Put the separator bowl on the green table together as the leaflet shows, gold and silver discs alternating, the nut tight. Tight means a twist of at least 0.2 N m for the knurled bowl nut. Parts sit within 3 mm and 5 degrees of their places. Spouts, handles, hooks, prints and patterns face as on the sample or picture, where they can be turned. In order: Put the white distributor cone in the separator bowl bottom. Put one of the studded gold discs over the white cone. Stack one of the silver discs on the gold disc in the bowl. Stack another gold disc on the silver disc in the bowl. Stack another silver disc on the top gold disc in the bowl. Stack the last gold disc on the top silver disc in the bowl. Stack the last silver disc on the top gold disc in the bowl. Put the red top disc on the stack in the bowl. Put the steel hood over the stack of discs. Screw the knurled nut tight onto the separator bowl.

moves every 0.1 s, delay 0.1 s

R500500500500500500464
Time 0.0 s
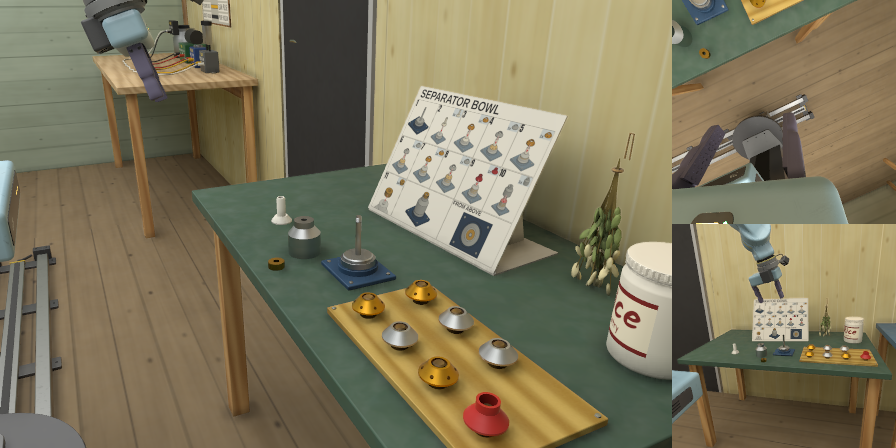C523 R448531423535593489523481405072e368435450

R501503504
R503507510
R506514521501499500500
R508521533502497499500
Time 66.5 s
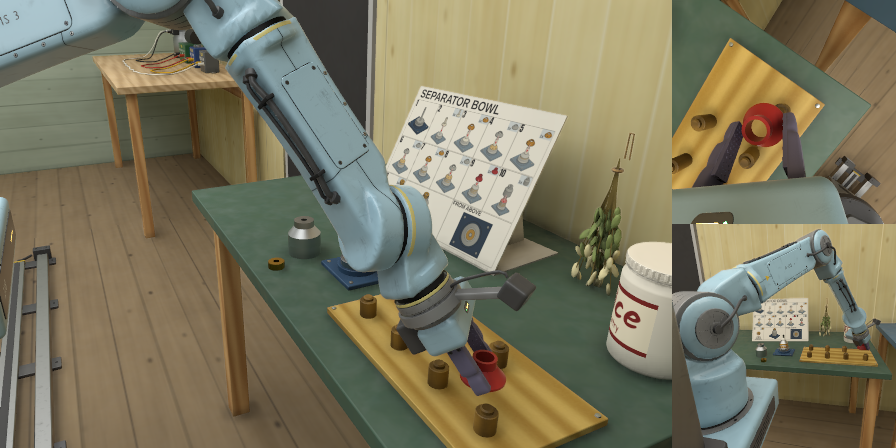C523 R539595376554583483470500405046e459492400

R488472544500494500500
R487477546500493500500
R487482548500493500500
R486485550500493500500
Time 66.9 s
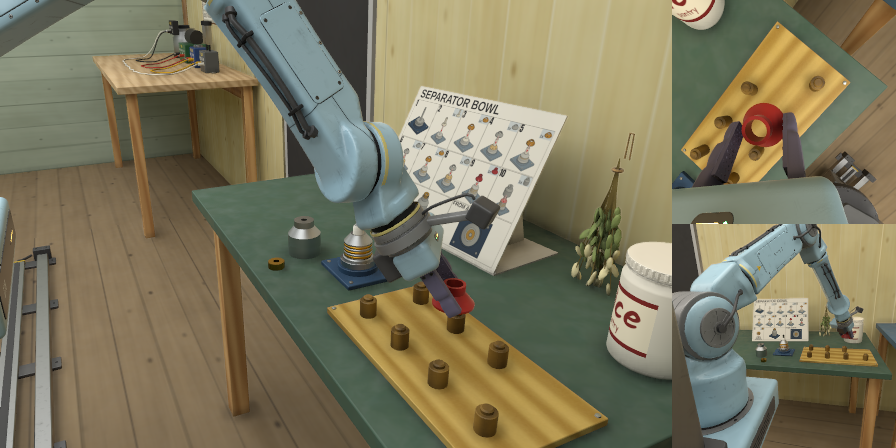C523 R534584396555583489480500402046e452480410

R486488551500493501500
R485490551500493501500
R486493552500493500500
R486495551500494500500
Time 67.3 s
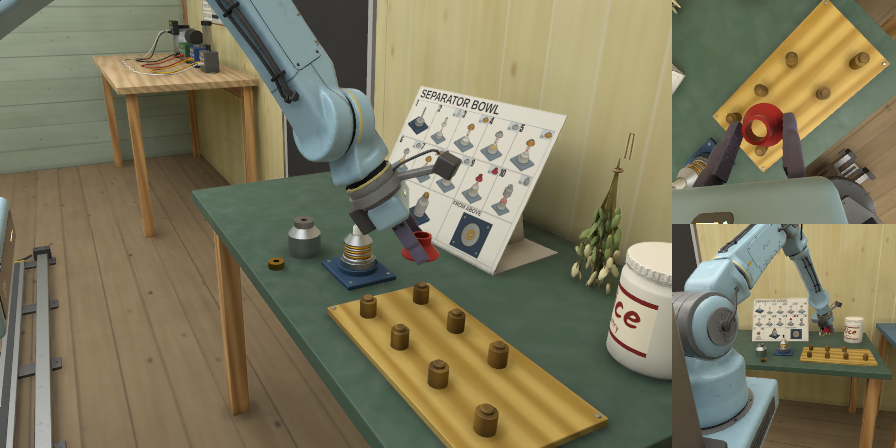C523 R527579418556583495490500400046e446474422

R485497551500494500500
R485499552500493500500
R486501552500493500500
R486503552500493500500
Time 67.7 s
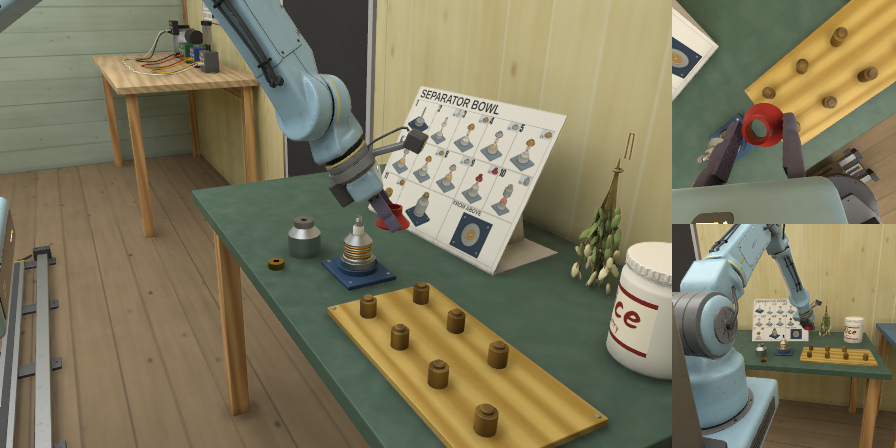C523 R521579440556583500500500400046e441473435

R486506551500493500500
R486509549500493500500
R487515546500494500500
R489519540500496500500
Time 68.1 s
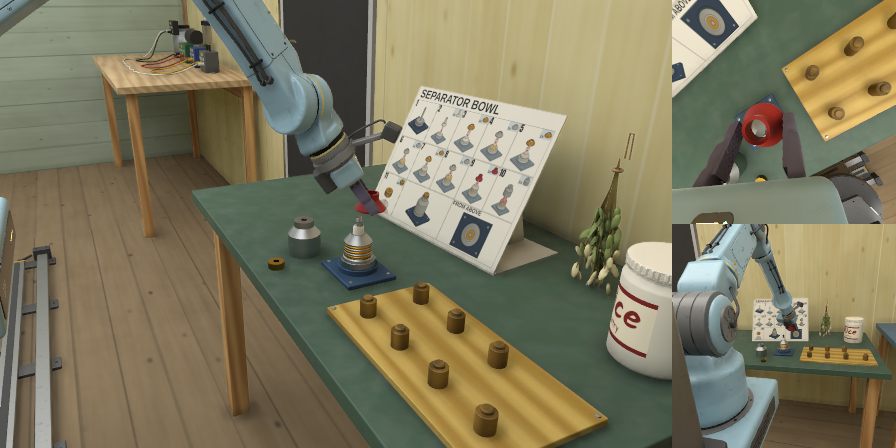C523 R514583462556583506510500401046e437476448

R493519525
R497515512
R500508503e504506500
Re502502499
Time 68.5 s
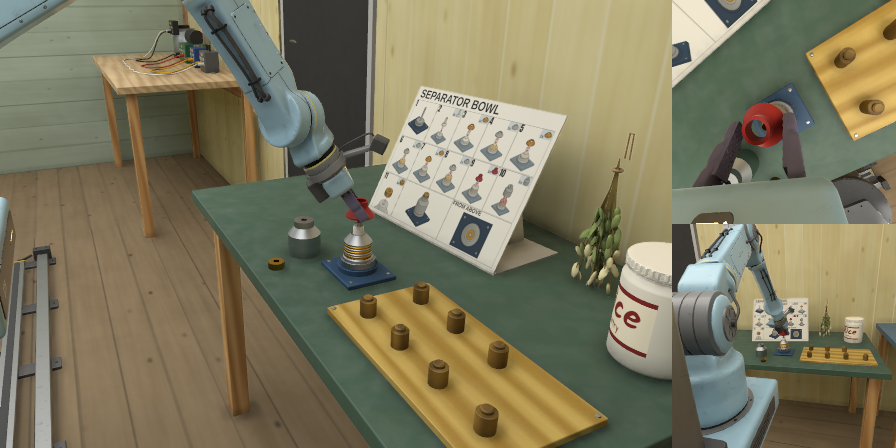C523 R513589469556583506512500401046e438481452

hold
hold
R500500500
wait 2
R499505499e504502497
R498511499e508506494
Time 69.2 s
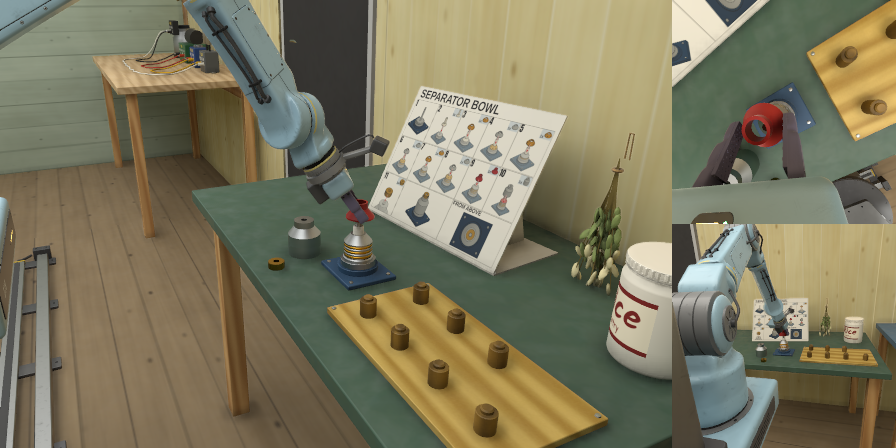C523 R513589469556583506512500401046e438481451

R499518499e513511491
R500521500
R500518500
R500513500500499500512
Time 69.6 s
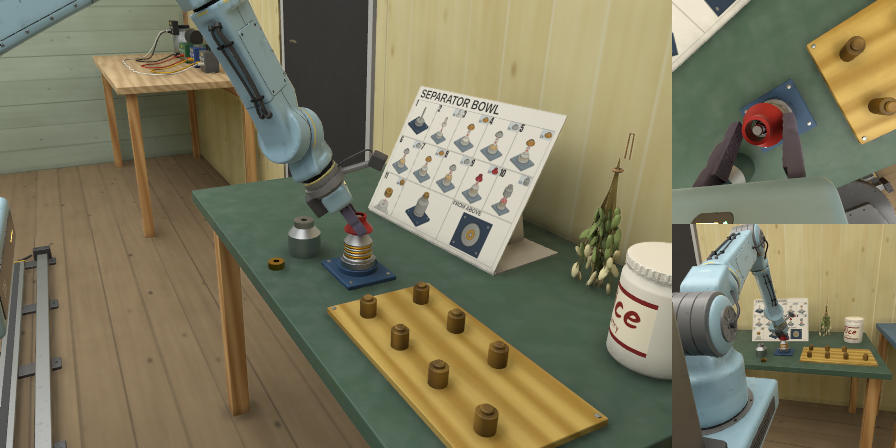C523 R512597469556583506512500401046e443486448

R500506500
hold
hold
R500500500
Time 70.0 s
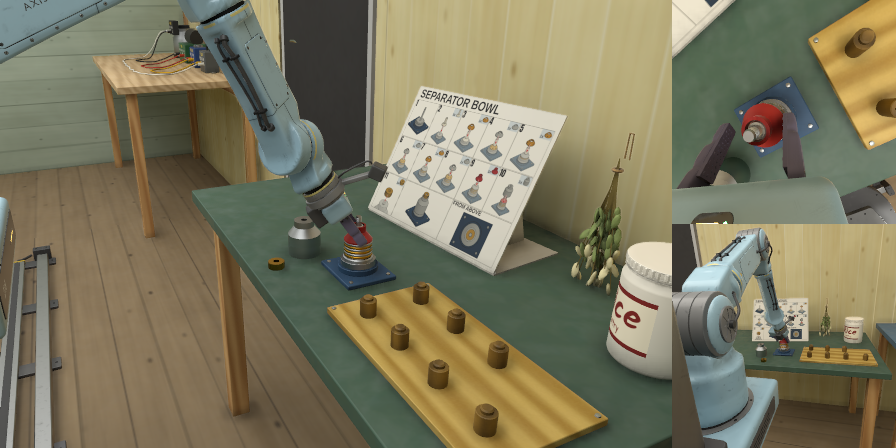C523 R512600469556583507512500401058e445487447

hold
hold
R494498498
R487494496
R478489498500496501500
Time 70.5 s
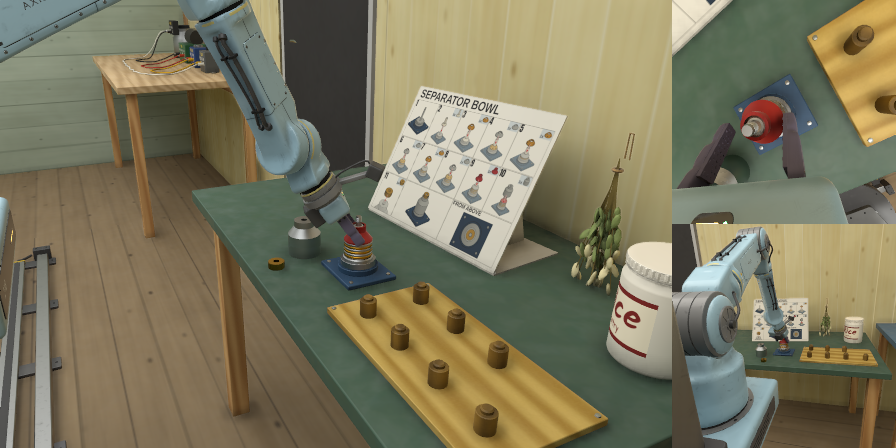C523 R509598468556583507512500401058e444485445

R471487503500492501496
R470486509499488502500
R472487516499484503500
R477491523499482503500
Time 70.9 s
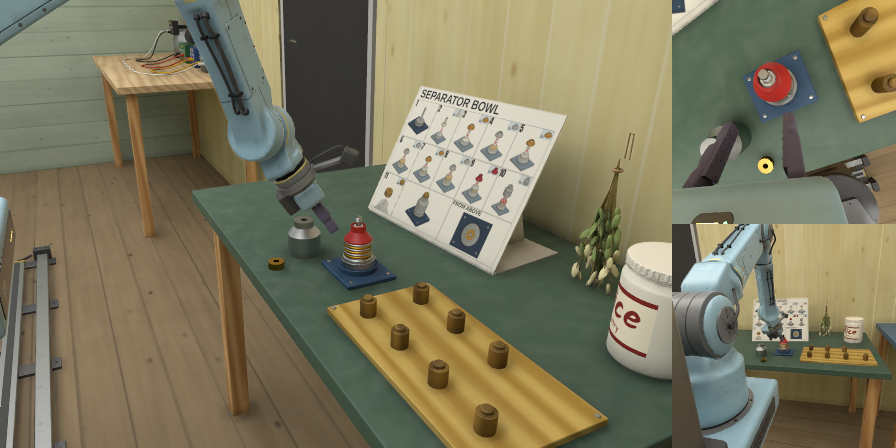C523 R497592472551584515530499404054e442476439

R482495527499482503500
R485501531499483503500
R487506530499484503500
R489509522499489502500
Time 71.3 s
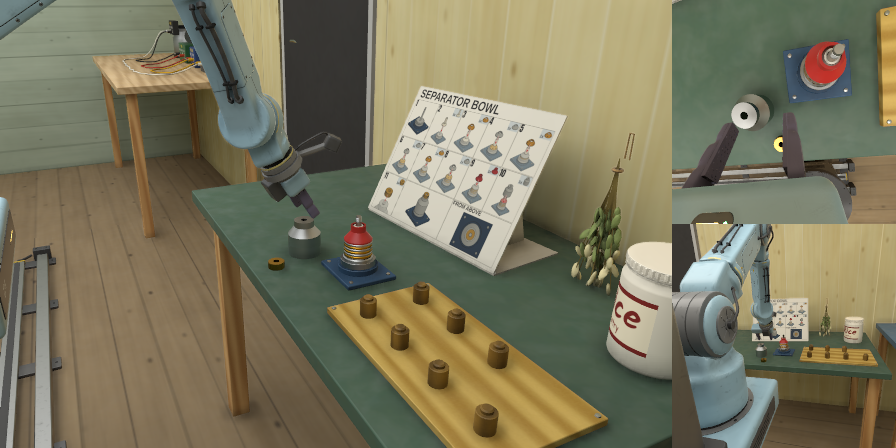C523 R490592484542587526553500415054e441476441

R492508514500495501500
R495505507
hold
hold
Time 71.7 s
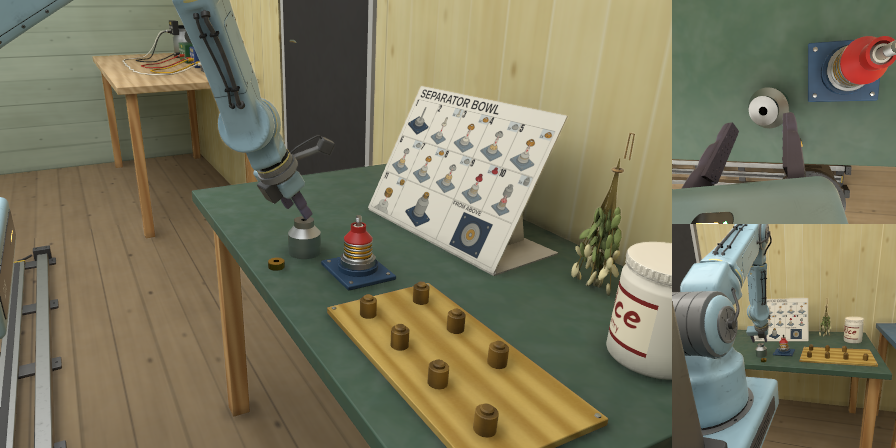C523 R487595488540587528557500418054e441478443

hold
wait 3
R502504501
R503508502
R504511505
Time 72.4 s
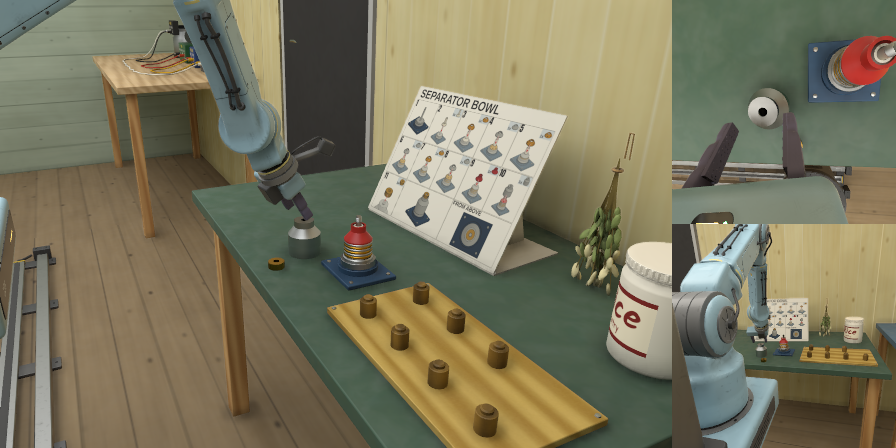C523 R488596488540587528557500418054e442480443

R504512507500500500491
R504510508
R501506507
R500502504
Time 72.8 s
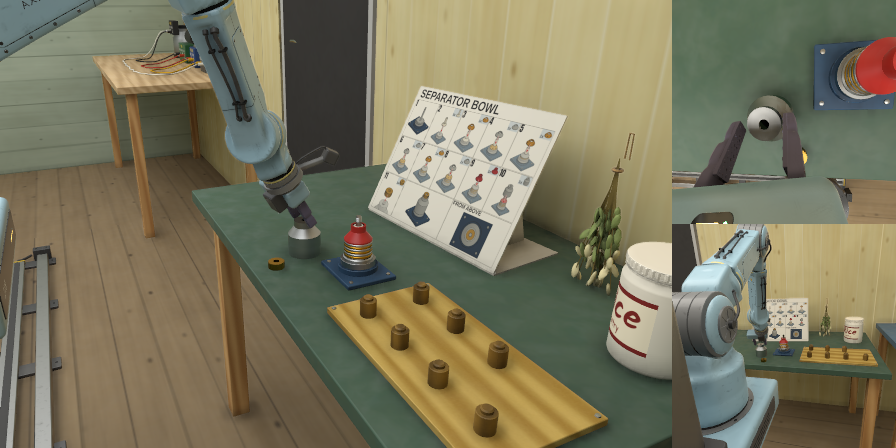C523 R489600491540587528557500418045e443484446

hold
hold
R500500500500500500485
hold
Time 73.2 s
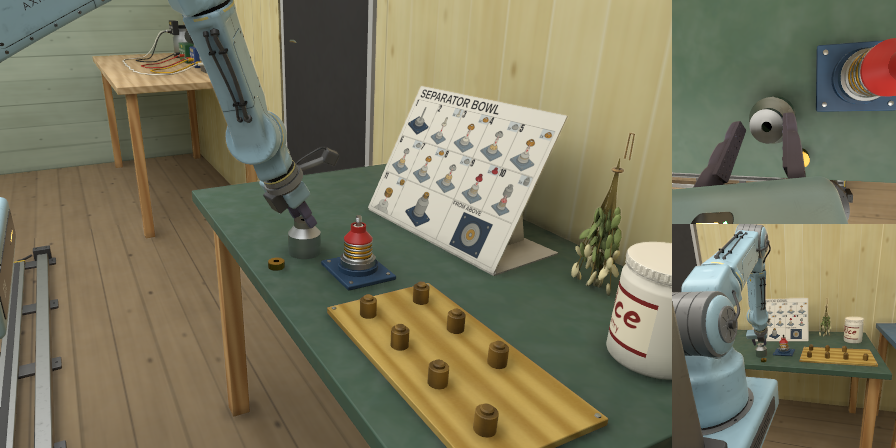C523 R489600491540587528557500418045e443484447

hold
hold
hold
hold
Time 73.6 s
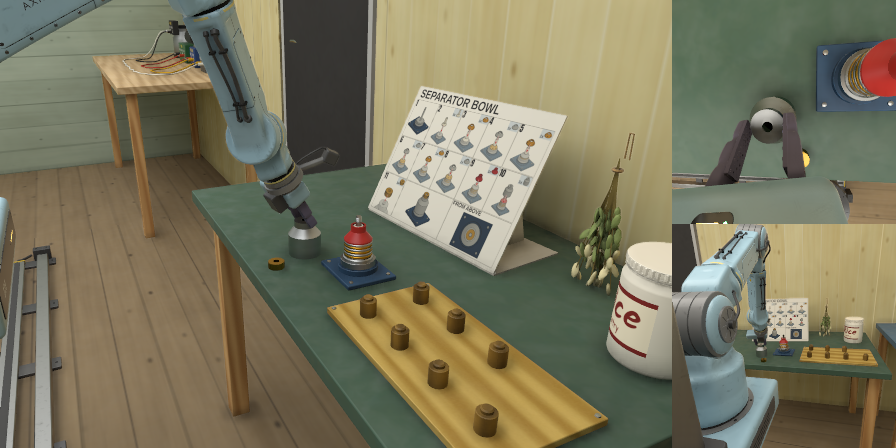C523 R490600491540587528557500418037e443484447

R500500501500500500490
hold
R500500500
hold
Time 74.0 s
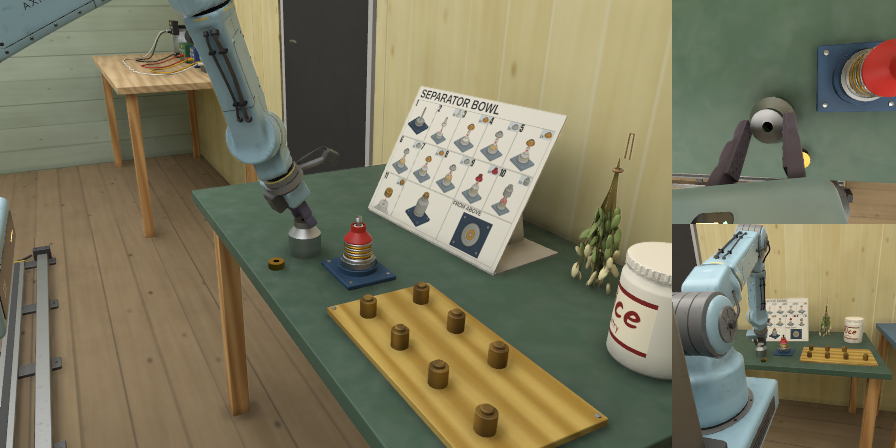C523 R490600491540587528557500418036e443484447

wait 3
R500493499
R502484498
R505471496500501500500
R509461493500502500500
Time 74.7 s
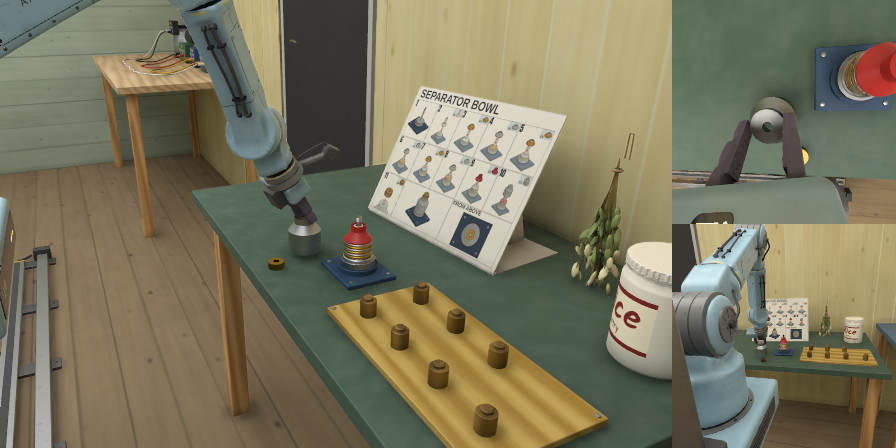C523 R490596491540587528557500418036e440479447

R514455488500503500500
R520455482500504500500
R526461477500505500500
R531470473500505500500
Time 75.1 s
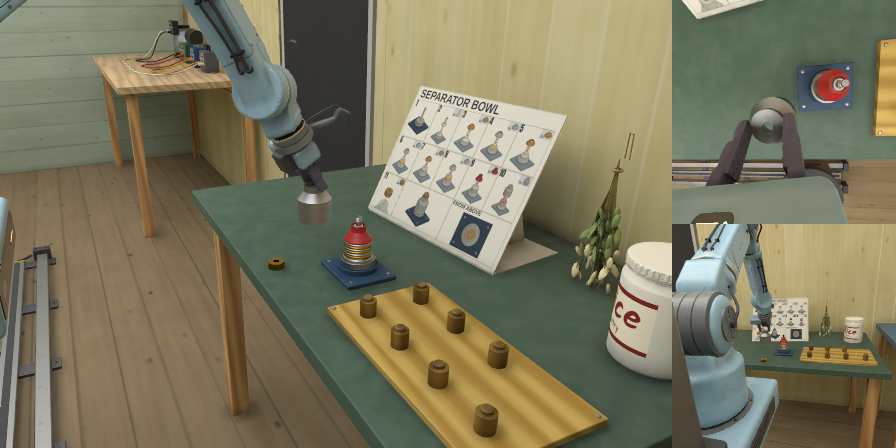C523 R497577485542587526553500415036e431468446

R534482471500504500500e507499487
R533493471500504499500
R524502478
R514506489
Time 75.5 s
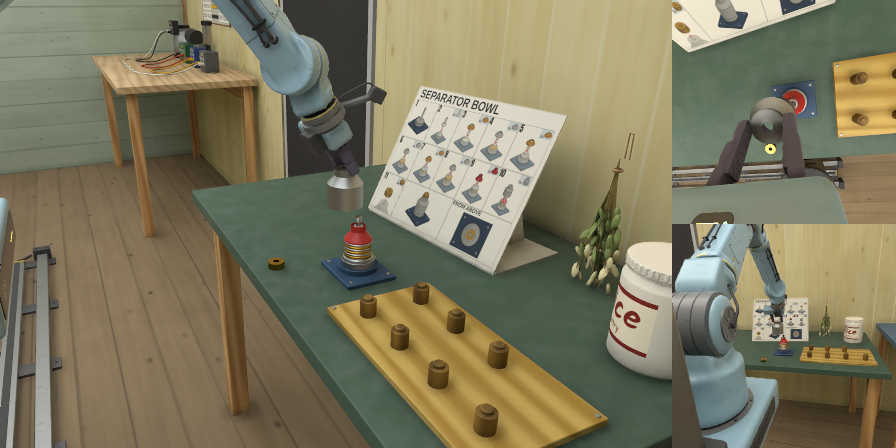C523 R511571473544587523547500412036e435469441

R506505496
hold
hold
hold
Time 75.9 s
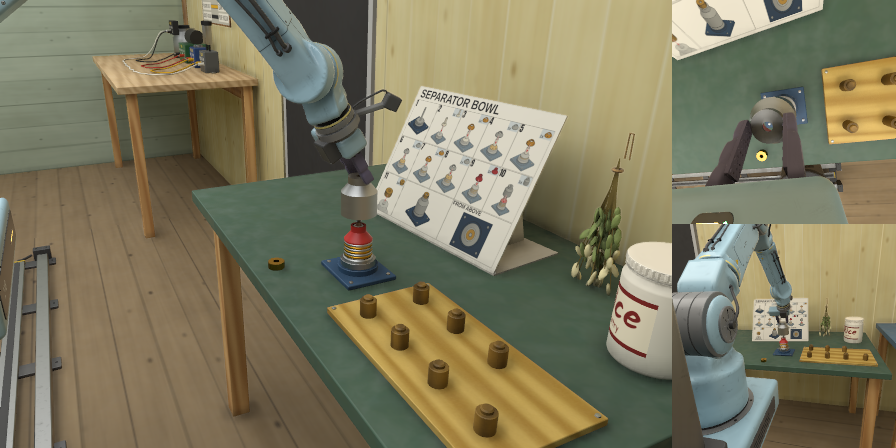C523 R514573471544587523547500412036e436470440

hold
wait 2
R500506500
R500514500
R500526500
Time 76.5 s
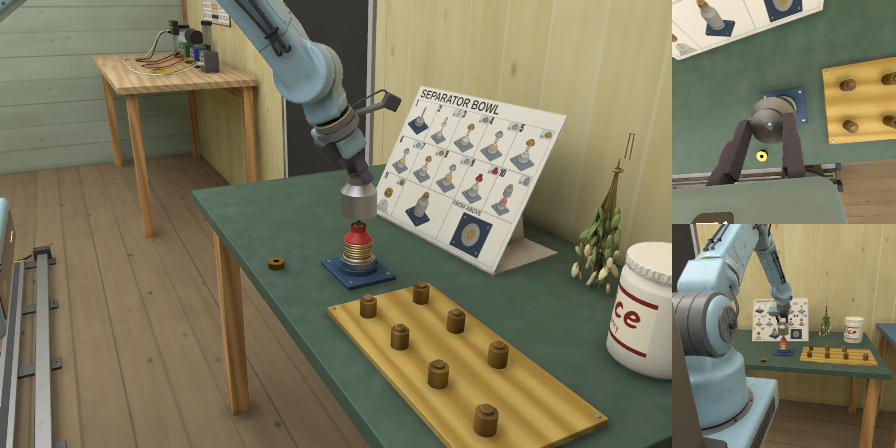C523 R514574471544587523547500412036e438472440

R500533500
R500532500
R500528500
R500521500
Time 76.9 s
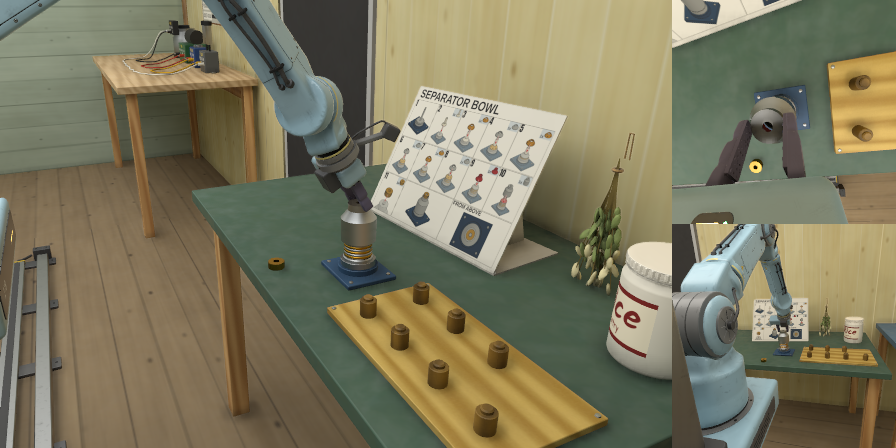C523 R514588471544587523547500412036e445480438

R500515500500500500512
R500507500
hold
hold
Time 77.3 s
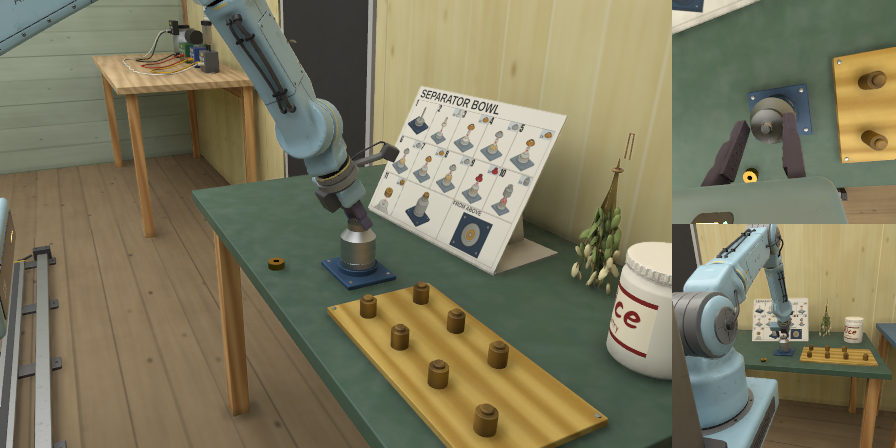C523 R514593471544587523547500412049e447483437

hold
hold
R495499496
R490497491500499501500
R481495488498495501500
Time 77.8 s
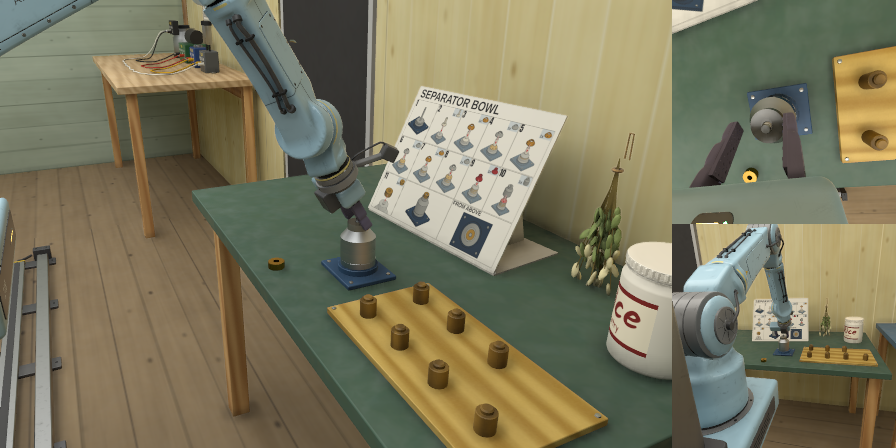C523 R512593470544587523547500412049e447481434

R472495487496489502500
R469496489493481503500
R470498491490475504497
R469502495489472505500
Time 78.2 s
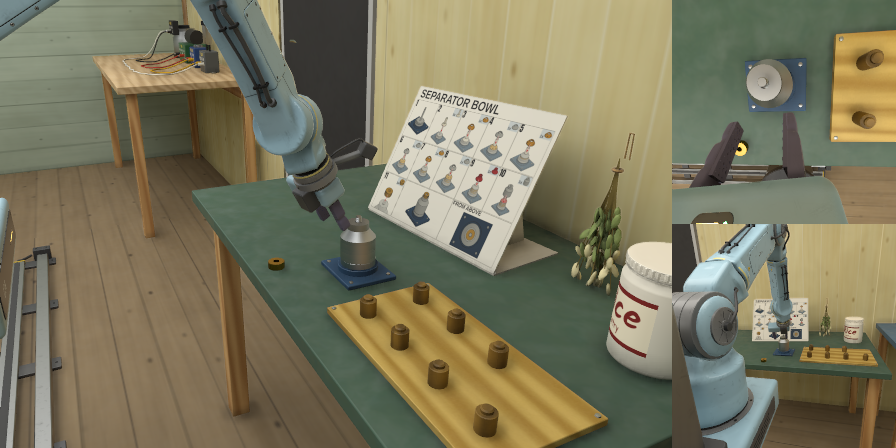C523 R501591465536590525565495424049e445475428

R470505498489472505500
R473511503488471505500
R476515510488471505500
R481518515489472505500
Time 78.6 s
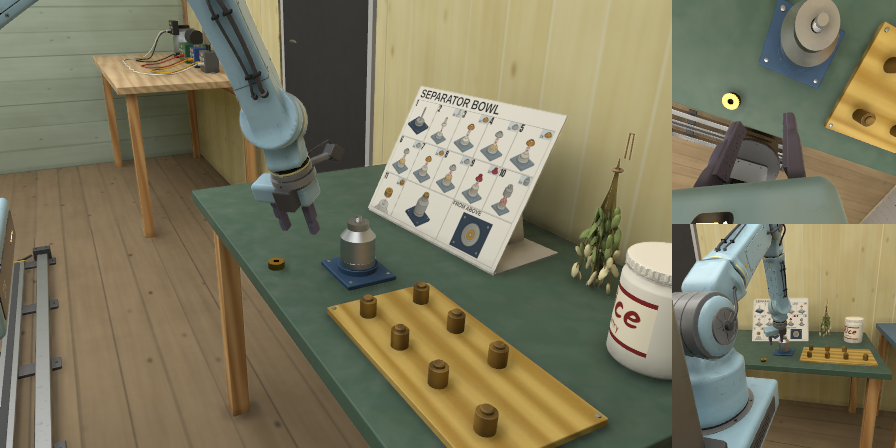C523 R488594465519596521591491460046e442474435

R486519517489472504500e500516526
R490519519489471504500
R492519519489472505500
R493518520489474504500
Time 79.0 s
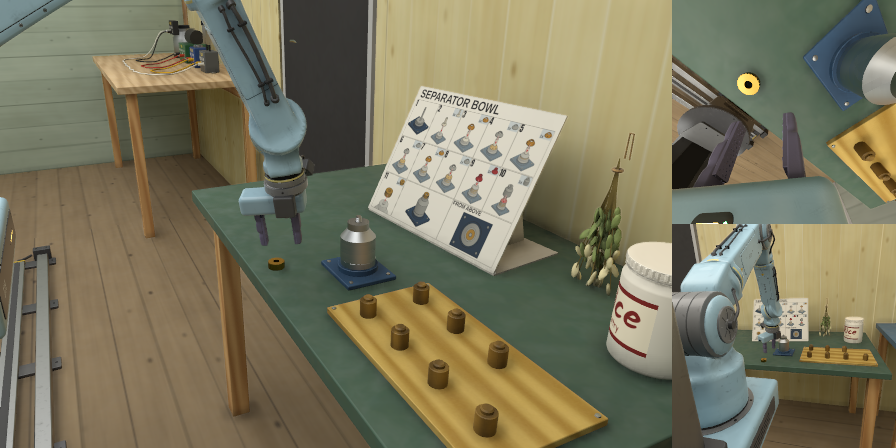C523 R483602472506599511600494503046e442482446

R494516520491478503500
R495513517495486502500
R497510512498494501500
R498505506
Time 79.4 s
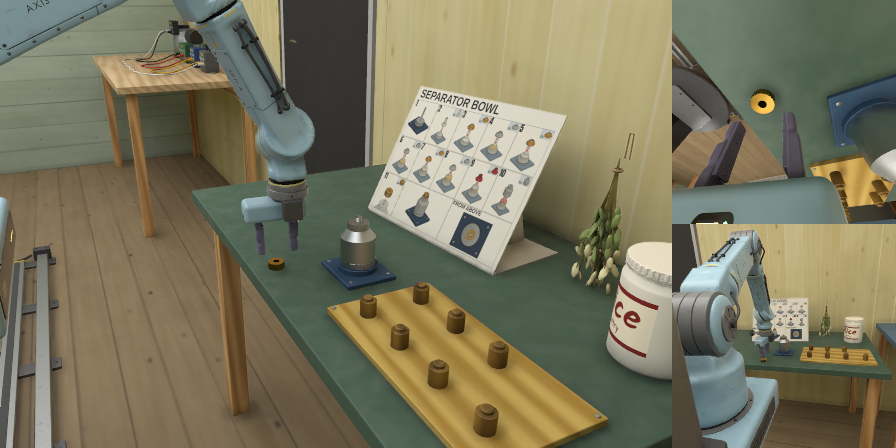C523 R480608480500600501595500531046e441490455

hold
hold
hold
hold
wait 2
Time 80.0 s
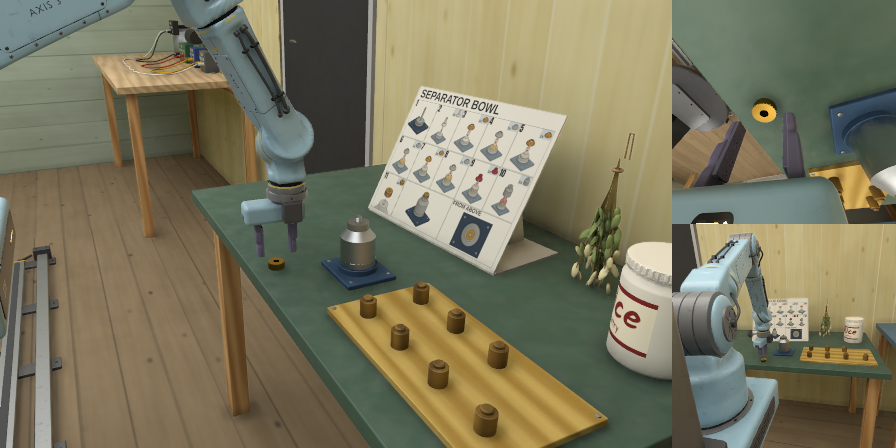C523 R480609481500600500595500531046e441490455

R499507500
R498514500500500500492
R495515499
R493511498
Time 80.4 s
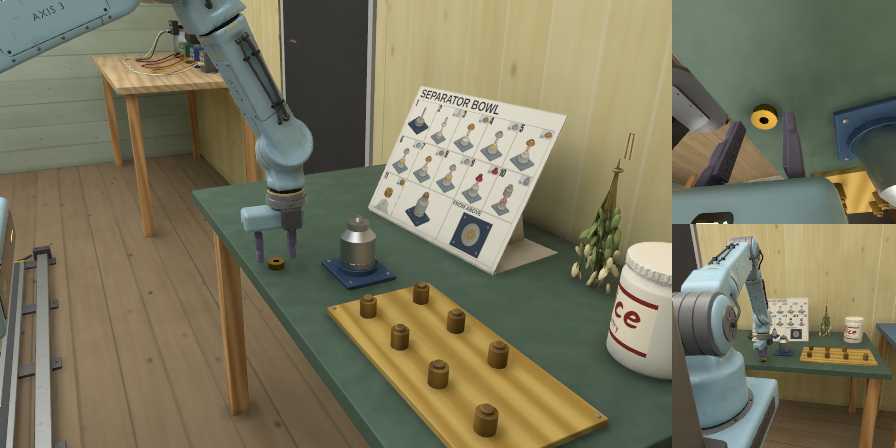C523 R479614480500600500595500531038e442493456

R495506499
hold
hold
R500500500500500501482
